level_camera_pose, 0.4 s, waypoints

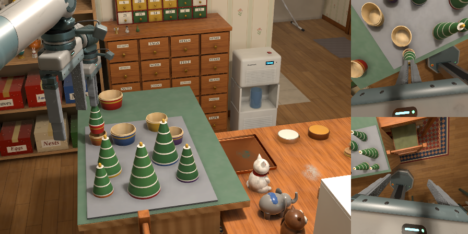R -241 467 886, 0 100 0, -14 0 -99, 128. L -330 760 1572, 0 100 0, -14 -1 -99, 9. Base. Camera 947, -1 47 88, 100 3 0
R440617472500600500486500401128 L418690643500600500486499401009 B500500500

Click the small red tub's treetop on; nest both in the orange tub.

R440617471 L417691644500600500486500401000
